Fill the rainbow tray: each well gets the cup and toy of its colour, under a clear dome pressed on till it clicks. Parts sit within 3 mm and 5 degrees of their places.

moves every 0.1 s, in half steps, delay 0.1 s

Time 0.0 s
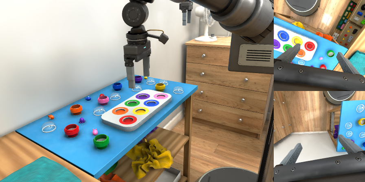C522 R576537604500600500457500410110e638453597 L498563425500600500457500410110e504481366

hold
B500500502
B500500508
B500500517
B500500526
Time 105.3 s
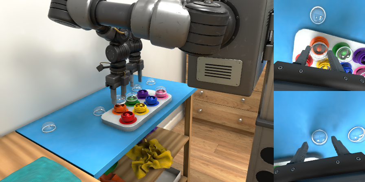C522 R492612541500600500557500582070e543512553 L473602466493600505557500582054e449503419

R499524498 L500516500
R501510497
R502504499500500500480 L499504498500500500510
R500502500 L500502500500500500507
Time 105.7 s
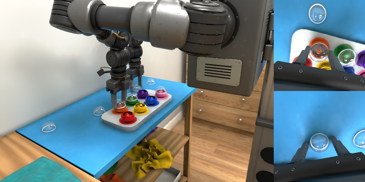C522 R492616541500600500557500582070e543515553 L473605466493600505557500582055e449505419

hold
hold
hold
hold
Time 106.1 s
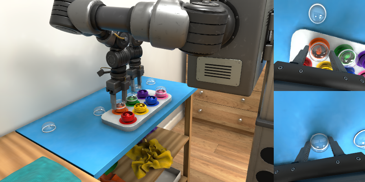C522 R492617541500600500557500582053e543515553 L473605466493600505557500582062e449505419

R500494500 L500486500
R501486497 L500464500
R503476488 L500456500499500498500
R508464473 L502464499495500493500
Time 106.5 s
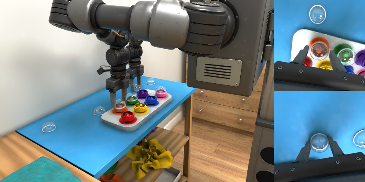C522 R492615540500600500557500582053e543513553 L473600466493600505557500582062e449501418

R510458458 L503480497493500490460
R510456449 L501494497493500490460
R512460442 L502502499495500493460
R513462440 L500506500497500497460
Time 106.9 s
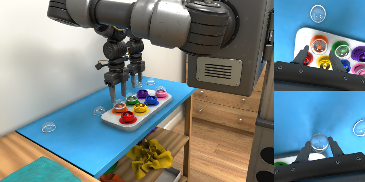C522 R494606531500600500557500582053e543507553 L473597466499600501557500582048e449500418

R514466437e490474487 L500506500499500498473
R514468437e489472485 L500506500
R514472437 L500510500
R515476434 L500516500
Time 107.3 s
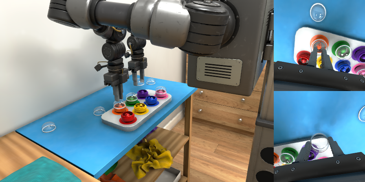C522 R497599518500600500557500582053e541502550 L474598466500600500557500582014e449501418

R513480435 L502518499
R512490442 L501522497
R508498455 L499524498
R504502470
